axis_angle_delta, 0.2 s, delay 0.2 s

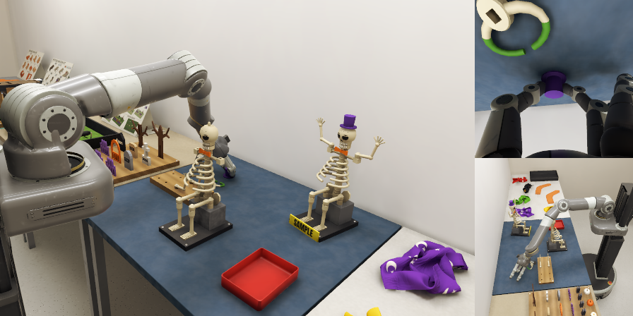R 764 393 34, 50 1 -86, 6 100 5, 27, tips 0 -26 175, 30 117 164, 0 24 177, -30 118 162. Base. Camera -13 -755 636, 54 76 -37, 82 -56 5

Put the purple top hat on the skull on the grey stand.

position: -2.6 -3.2 7.5; rotation: 0.01 0.00 -1.00 7.3; gripper: 1.2; thumb: 0.0 1.5 -0.5; index: 0.0 -1.2 0.9; middle: 0.0 -2.2 -0.8; ring: 0.0 -1.3 0.9
